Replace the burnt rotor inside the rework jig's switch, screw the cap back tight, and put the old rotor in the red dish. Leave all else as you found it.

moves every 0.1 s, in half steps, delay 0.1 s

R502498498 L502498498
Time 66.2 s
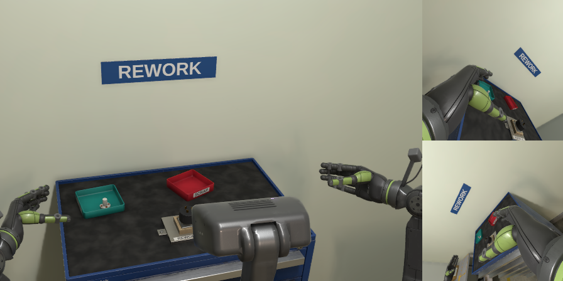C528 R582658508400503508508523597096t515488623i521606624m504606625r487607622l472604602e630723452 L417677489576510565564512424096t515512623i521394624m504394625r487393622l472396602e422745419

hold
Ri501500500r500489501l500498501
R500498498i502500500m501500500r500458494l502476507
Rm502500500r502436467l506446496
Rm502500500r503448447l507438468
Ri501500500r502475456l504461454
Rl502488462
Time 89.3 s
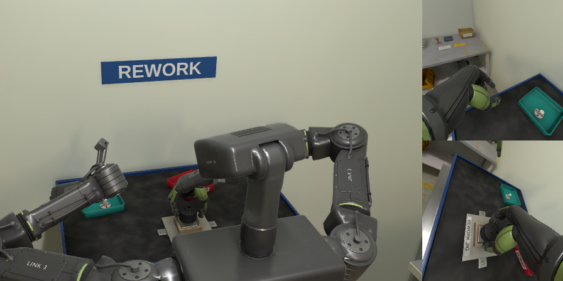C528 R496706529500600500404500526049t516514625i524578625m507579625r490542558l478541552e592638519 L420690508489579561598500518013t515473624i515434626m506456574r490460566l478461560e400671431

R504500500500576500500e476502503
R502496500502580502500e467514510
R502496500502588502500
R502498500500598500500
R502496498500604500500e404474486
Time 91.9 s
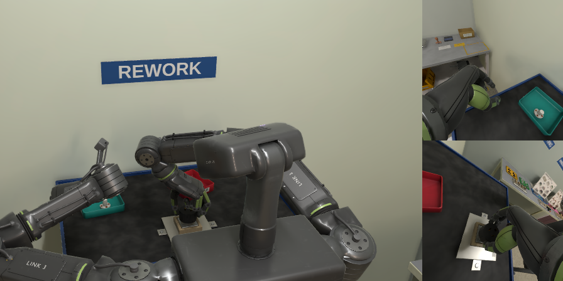C528 R496706530500600500600500506043t515516625i524575625m506574625r490540566l478539559e541644511 L420690508489579561598500518013t515473624i515434626m506456574r490460566l478461560e400672432

R504494498500474500500r500500497e507502505
R504494500500448500500t501524495i499487498m500489497r500500497l501500498e524510516
R504496500500420500500t501523495l501500498e539512524
R504494500500406502500r500500497l500500498e545470511
R504496498500400500500r500501497l500500498e550444501
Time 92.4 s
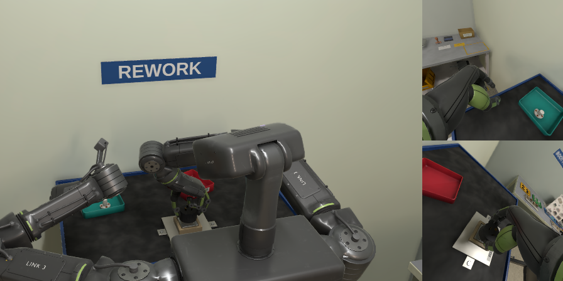C528 R495706530500600500586500552040t515518624i524574626m506574625r490540561l479540555e549643515 L420690508489579561598500518013t515473624i515434626m506456574r490460566l478461560e400672432

R504496498500400498500
R504498498498400498500i498488497r500501497l500501498
R504498498498400500500
R504496498498400500500
R504496498498400500500r500501499l500501499
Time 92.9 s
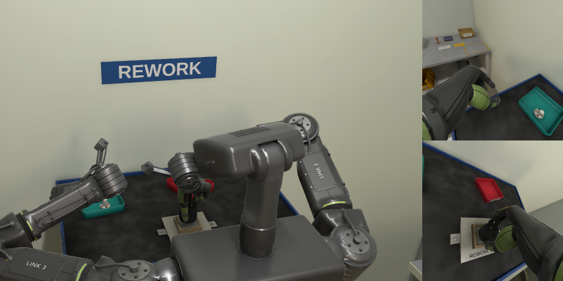C528 R496705530500600500507500600040t515518624i524574625m507574625r490541557l478541552e569638519 L420690508489579561598500518013t515473624i515434626m506456574r490460566l478461560e400672431

R502498496498400500500e594520514
R502498496498400500500
R504498496498402500500r499501499e581532507
R504498496498408500500
R504498496496416500500
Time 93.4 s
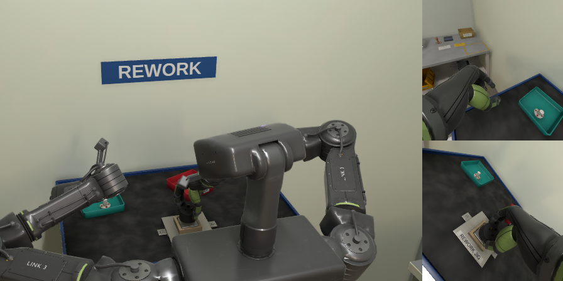C528 R496705530500600501423500564040t515519624i524575625m506574625r490542556l478541551e591645521 L420690508489579561598500518013t515473624i515434626m506456574r490460566l478461560e400672431

R504498496496422500500
R504498496496426500500
R504498496498426498500
R504498498498424498500
R504498498496418498500
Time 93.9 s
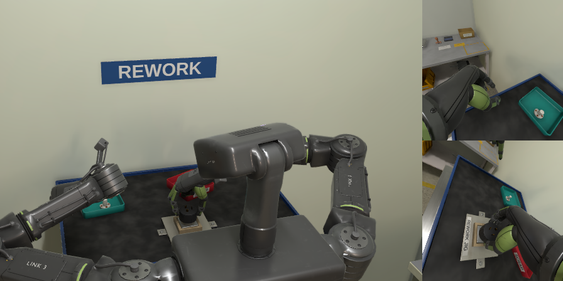C528 R496705530500600502400500496040t515519624i524575625m506574625r489543556l478542551e594657524 L420690507489579561598500518013t515473624i515434626m506456574r490460566l478461560e400672431

R504498498496410498500
R504498498496404498500
R502498500498400498500e410522504
R502496500500398500500
R504496498500398500500
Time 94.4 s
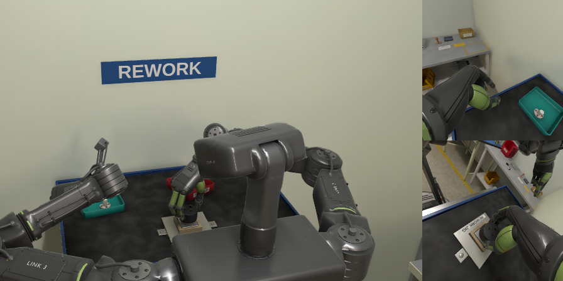C528 R496705530500600500432500427040t515519624i524575625m506574625r489543556l478542551e579665526 L420690508489579561598500518013t515473624i515434626m506456574r490460566l478461560e400672431

R504496498500406500500e400494483
R504496498500416498500
R504490498500434498500e429478478
R504486498500454500500e450470483
R504488498502472500500
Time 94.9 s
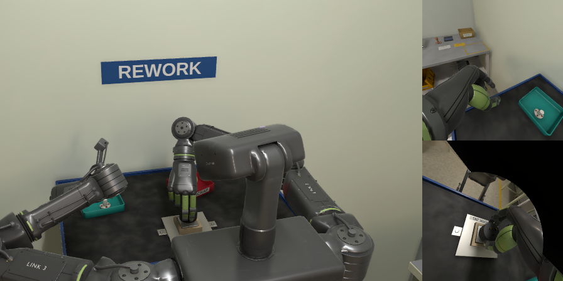C528 R495705529500600499507499400040t515519624i524575625m506574625r489543556l478542551e555663522 L420690508489579561598500518013t515473624i515434626m506456574r490460566l478461560e400672431

R504494498502486500500
hold
R504494500500498500500
hold
R504496498
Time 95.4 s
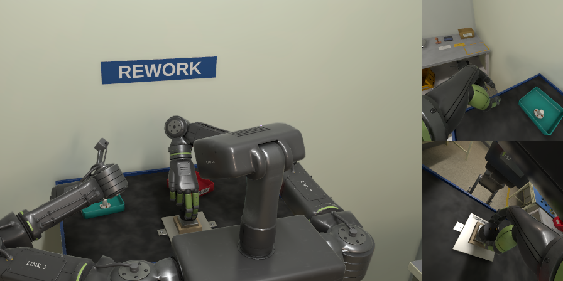C528 R496703530500600500521500402040t515519624i524575625m506574625r489543556l478542551e552661520 L420690508489579561598500518013t515473624i515434626m506456574r490460566l478461560e400672431

Rt500522495m499488496
hold
hold
R504506498500504500500t500513498i500493499m500493498
R504512498500510500500t500501500i500499500m501499500
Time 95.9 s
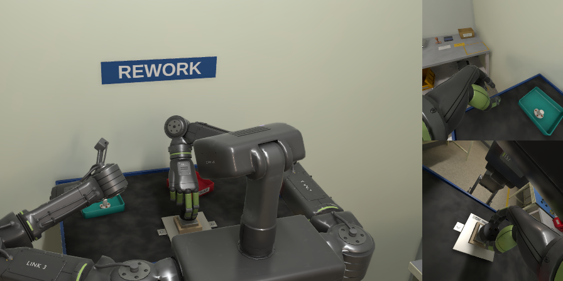C528 R496704530500600500521500402040t514519624i524575625m505574625r489543556l478542551e552661520 L420690508489579561598500518013t515473624i515434626m506456574r490460566l478461560e400672431

R504508498500530500500t501498500i500502500m501502500
R502500498500556500500t501497500i500504500m500504500
R504498500502580500500i500504500e577500520
R506498497502596502500i500502500
R506498497500604502500m500501500r500499502l500500501e608494514
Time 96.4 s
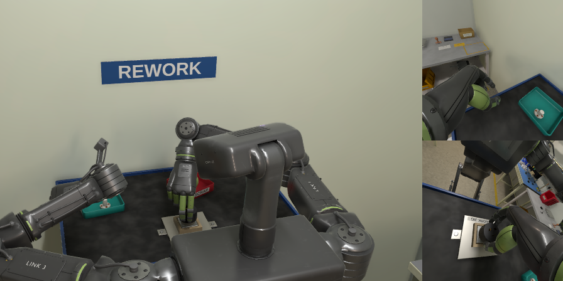C528 R495706530501600501481501402048t514515624i524578625m506577625r489543556l478542551e563663524 L420690508489579561598500518013t515473624i515434626m506456574r490460566l478461560e400672431

R504498498500606502500r500499504
R502498498500606502500l501498505
R500498498500604502500r501497504e579460489
R502498498500594502500r501498503l500499503e557438484
R502498498500584502500r500498503l500500503
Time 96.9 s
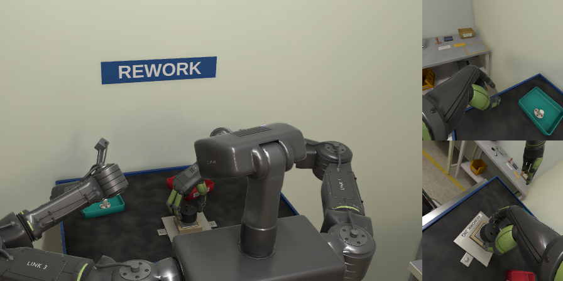C528 R496706530501600500408501462049t515515624i524578625m506578625r490541560l478540555e589657524 L420690508489579561598500518013t515473624i515434626m506456574r490460566l478461560e400672431

R502500498500578502500r500500502l500500502e516430478
R504500498500574500500r500500502
R504498498500570500500t500501500l501500501
R502498500500570500500r500501502e479462488
R502498500500574500500e476500505
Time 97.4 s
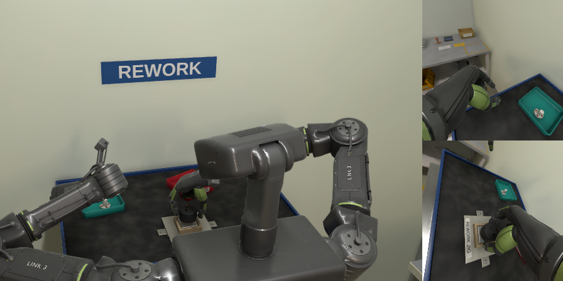C528 R496706529500600500405500533049t515515624i524579625m506579625r490539564l478540558e592638518 L420690507489579561598500518013t515473624i515434626m506456574r490460566l478461560e400672431

R502496500502580502500l500499501e465514510
R502496502502590502500
R502496500502598500500
R502496498502604500500e404474486
R500498498500606502500
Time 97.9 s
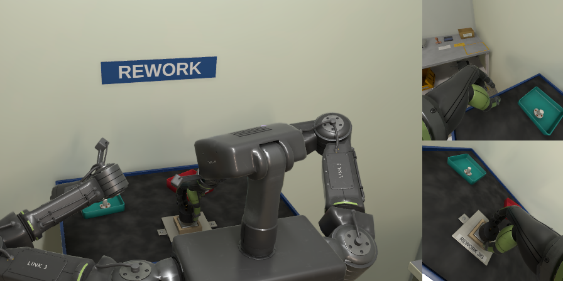C528 R496706530500600500457500590048t515515624i524579625m506579625r490540565l479539559e580636519 L420690508489579561598500518013t515473624i515434626m506456574r490460566l478461560e400672431

R502498500500606500500e401492481
R504498500500606500500
R502498498502606500500
R502500498500604500500
R500498498500604502500t501500500e440566502
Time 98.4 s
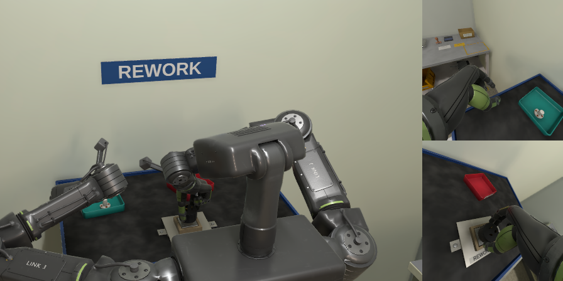C528 R496705530500600501553500585048t514515624i524578625m506579625r490540565l479539559e555636514 L420690508489579561598500518013t515473624i515434626m506456574r490460566l478461560e400671431

R502498498500604500500
R506500497498592500500r500500501e454526487
R504498498500572500500e463496478
R502496498502546500500
Rt500501500
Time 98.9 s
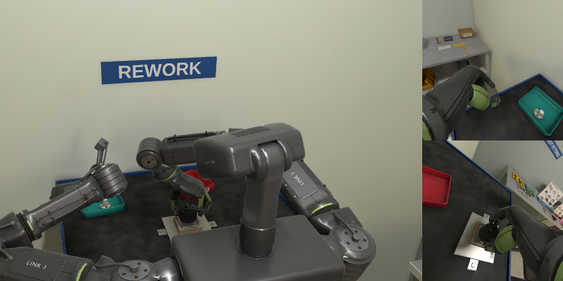C528 R496706529500600500599500512049t515515624i524578625m506579625r490540566l479539559e542645512 L420690508489579561598500518013t515473624i515434626m506456574r490460566l478461560e400672432

hold
R504500500500500502500
hold
Ri500499500m500499500
R504498500500498500500i500495500m500495500
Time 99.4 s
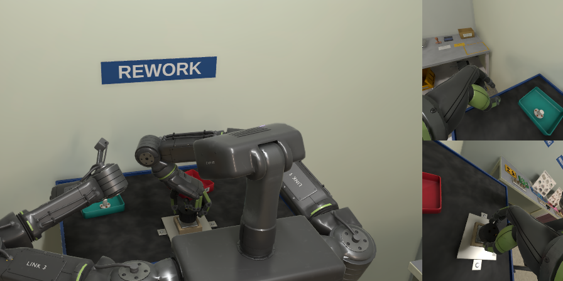C528 R496705529500600501600500504048t515515624i524578625m506578625r490540566l479539559e541645511 L420690508489579561598500518013t515473624i515434626m506456574r490460566l478461560e400672432

R504498500500496500500
R504498500500496500500i500495500m500495500
Ri500495500m500495500
R502498498i500499500m501500500
R502498498t501511499i499496499m500497499r500500498l500501499
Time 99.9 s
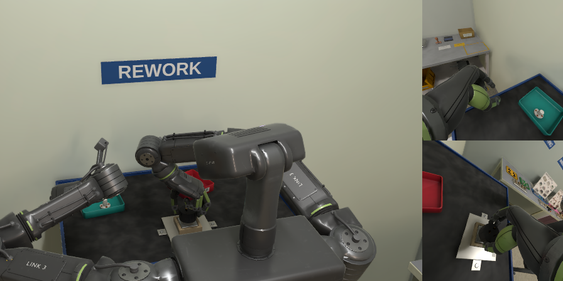C528 R496705530500600501600500506044t515514625i524573626m506573626r490540566l479539559e542645511 L420690508489579561598500518013t515473624i515434626m506456574r490460566l478461560e400672432

R502496498500490500500t502521496i499493498m500493497r500500497l501500497
R502494498498474500500t502525495i499489498m499490497
R504494500498448500500m500489497r500500497l501501497e522504514
R504494500500420500500t501523495i499486497m500488496r500500497l501501497e539510524
R504496498500404502500i498486497r500500497e546474513
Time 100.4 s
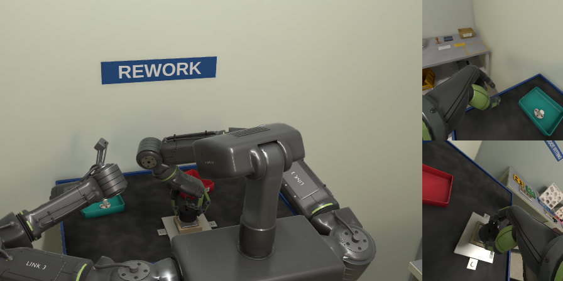C528 R496705530500600499594500535041t515517624i524573625m506573625r490540563l479539556e547645514 L420690508489579561598500518013t515473624i515434626m506456574r490460566l478461560e400672432

R504496498500400500500r500500497l500500498e548446501
R504496498500400500500
R504496498500400500500t501524495r500501497l500500498
R504496498498400500500
R502498498498400500500
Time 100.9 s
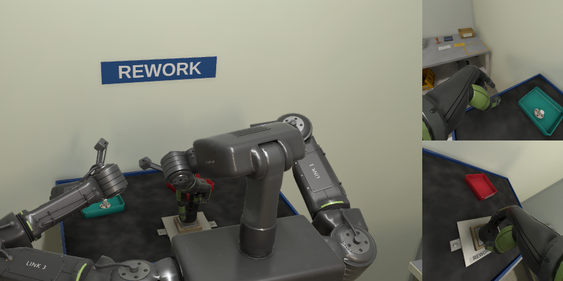C528 R496705530500600500525500597040t515517624i524573625m506572625r491540558l479540553e565637517 L420690507489579561598500518013t515473624i515434626m506456574r490460566l478461560e400671431

R502498496498400500500i499487497r499501498l500501499
R504496496498400500500e592522514
R504498496498400500500
R504498496498402500500e579530506
R504498496498408500500t500523495r500502499l500501499
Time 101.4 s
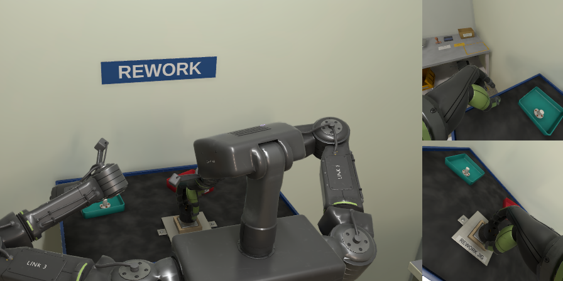C528 R495705530500600501443500582040t515518624i524573625m506573625r490541556l479541552e584642521 L420690508489579561598500518013t515473624i515434626m506456574r490460566l478461560e400672431

R504498496498418500500
R504498496496424500500
R504498496496426500500
R504498498496426498500
R504498498498422498500
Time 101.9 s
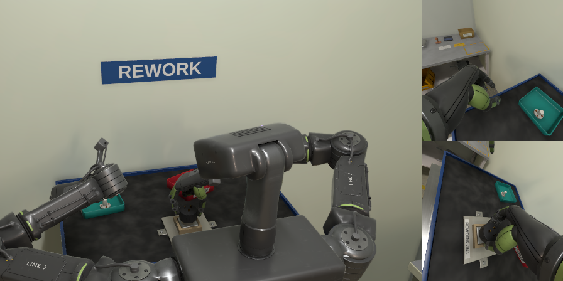C528 R495705530500600501402499518040t514518624i524574625m506573625r490543556l478542551e595651522 L420690508489579561598500518013t515473624i515434626m506456574r490460566l478461560e400672431

R504498500498416498500
R504498500496410498500
R504498500498404498500
R504498500498400498500t503523495
R504498500498398500500e401504497
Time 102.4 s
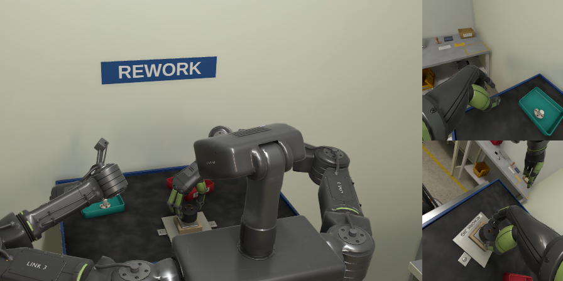C528 R496705530500600501420500441040t514518624i524573625m506573625r490543556l478542551e584664526 L420690508489579561598500518013t515473624i515434626m506456574r490460566l478461560e400672431

R504496500500400500500
R504496498502406500500
R504496498500416500500
R504490498500436498500e427482480
R504486498502454498500e454470481
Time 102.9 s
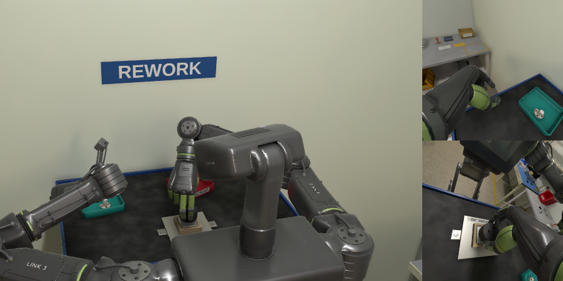C528 R495705529499600499502499400040t516518625i524573625m506573625r490543556l478542551e555664522 L420690508489579561598500518013t515473624i515434626m506456574r490460566l478461560e400672431

R504488500502472500500e470476487
R504494500500486500500
R504496498500494500500
hold
hold
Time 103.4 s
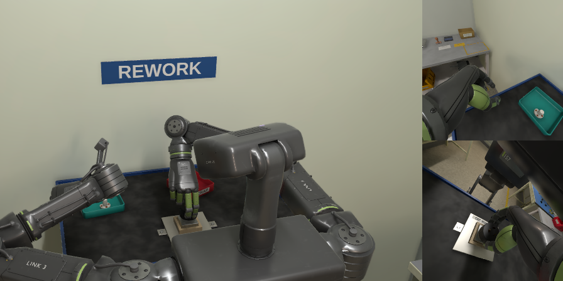C528 R496703529500600500521500402040t516518625i524573625m506573625r490543556l478542551e552661520 L420690507489579561598500518013t515473624i515434626m506456574r490460566l478461560e400672431

hold
hold
R504504500500502500500t500513498i499492499m500493499
R504510500500510500500t500501500i500499500m500499500
R504508498502532500500t500498500i500502500m500502500
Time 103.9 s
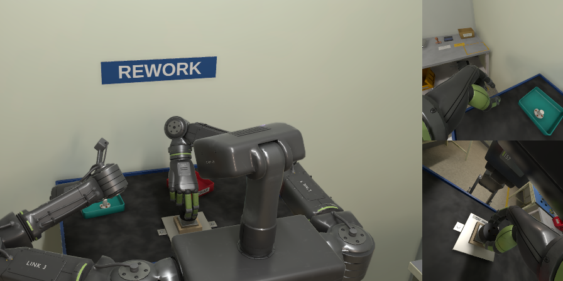C528 R495705530500600500520500402041t515517625i524574626m506573625r490543556l478542551e552661520 L420690507489579561598500518013t515473624i515434626m506456574r490460566l478461560e400672431

R504500498502556500500t500496500i500504500m500504500
R506498499500580502500e579500522
R504498498500596502500m500502500
R504498498500604502500t501500500m500501500r500499502l500499501
R504498498500606502500t500501500i500501500m500501500r500500503l500500502e601492507
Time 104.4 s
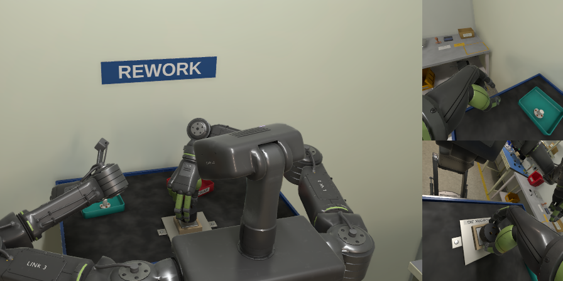C528 R496705530501600501454501411049t515513625i524578626m506577625r490543556l478542551e569662525 L420690508489579561598500518013t515473624i515434626m506456574r490460566l478461560e400672432

R502498496500608502500r500499504l500499503
R502498496500606502500t500501500i499501500e583458489
R502498498500594502500l501497503e559440484
R502498498500584502500t500501500r500500502l501498503
R502498498500578502500l501499503e516430478
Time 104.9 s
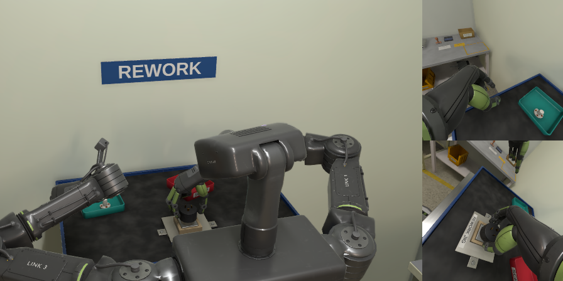C528 R496705530500600501400501493049t515514625i524579626m506578625r490542560l478539555e593650522 L420690507489579561598500518013t515473624i515434626m506456574r490460566l478461560e400672431

R504500500500574502500r500500502
R504498500500572500500r500500502l500500502
R502498498500572500500r500500502e474450483
R502498498500576500500i500499500e472488499
R502498500500580502500r500499501l500500501e465516512
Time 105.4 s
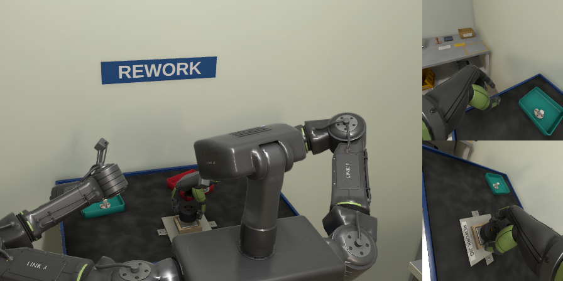C528 R496705529500600500414500552049t515515625i524579626m506579625r490542563l478539558e591636518 L420690507489579561598500518013t515473624i515434626m506456574r490460566l478461560e400672431

R502498502502590502500r500499501
R502498500502600500500
R502496498500604500500r500499501
R502496498500606500500e402484483
R502498498502606500500r500499501
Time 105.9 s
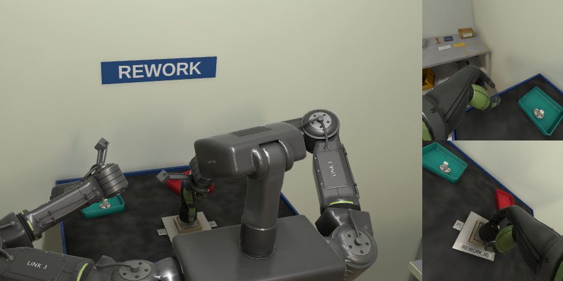C528 R496705530500600500488500599048t515515625i524578626m506578625r490541565l478539559e574635518 L420690508489579561598500518013t515473624i515434626m506456574r490460566l478461560e400672431

R502498498502606500500r500500501l501500501
R502498498500606500500e415514479
R502498498500604500500e428534488
R502496498500604502500e442566504
R504498498500604500500
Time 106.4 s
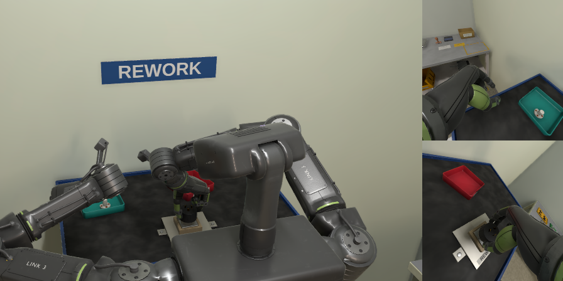C528 R495705529499600500583500556048t515515625i524578626m506578625r490540566l479539559e548642514 L420690507489579561598500518013t515473624i515434626m506456574r490460566l478461560e400672432

R504500500500590500500e454524487
R502498500500570500500e464498480
R502496498502542500500
R504498498502516500500
hold
